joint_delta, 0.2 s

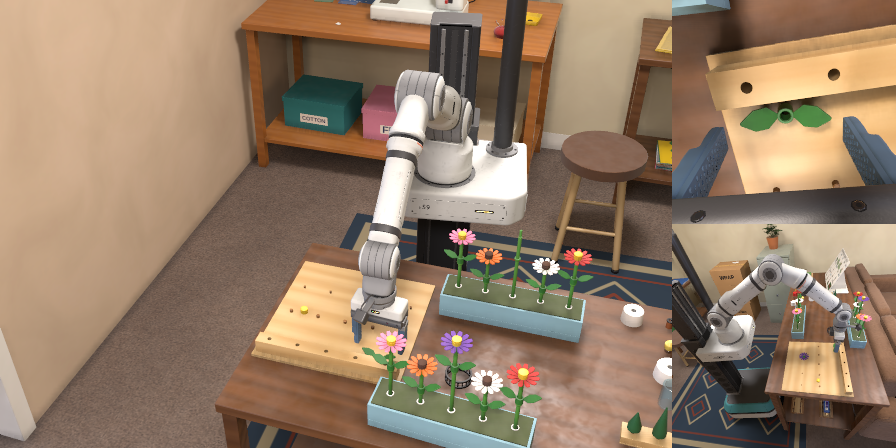R joints 8 50 80 0 50 4, 690 -89 64, -1 0 -100, -21 -98 0, 87. Torso joints 521. Base. Camera 1943 80 1279, -80 -16 -58, -18 98 -3

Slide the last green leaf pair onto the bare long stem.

R500501501500498519500 B500500500
